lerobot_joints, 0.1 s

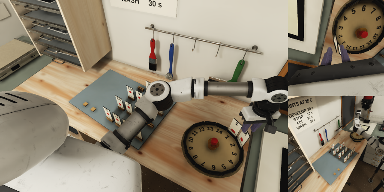R joints 20 108 86 65 76 100 72, 603 -503 210, 1 0 -100, -36 93 -1, 26. Torso joints 647. Base. Camera 119 -261 844, 63 25 -74, 31 -95 -5
{"j1.pos": 20.5, "j2.pos": 107.7, "j3.pos": 86.4, "j4.pos": 64.7, "j5.pos": 76.0, "j6.pos": 100.4, "j7.pos": 71.7, "grip.pos": 24, "t1.pos": 646.7, "forward.pos": 0.0, "left.pos": 0.0, "turn_left.pos": 0.0}

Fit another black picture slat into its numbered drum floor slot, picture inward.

{"j1.pos": 15.9, "j2.pos": 109.8, "j3.pos": 84.0, "j4.pos": 69.5, "j5.pos": 73.9, "j6.pos": 102.0, "j7.pos": 70.2, "grip.pos": 24, "t1.pos": 646.6, "forward.pos": -0.2, "left.pos": 0.0, "turn_left.pos": 0.0}
